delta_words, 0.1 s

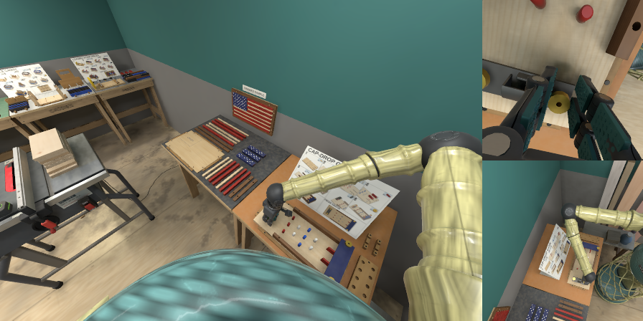R 145 788 352, 0 100 0, -69 0 -72, 26. Base. Camera 1688, 0 72 69, 100 0 0

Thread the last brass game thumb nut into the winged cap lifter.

R down 2 near 1 tipaway 0 close 26 B500500500
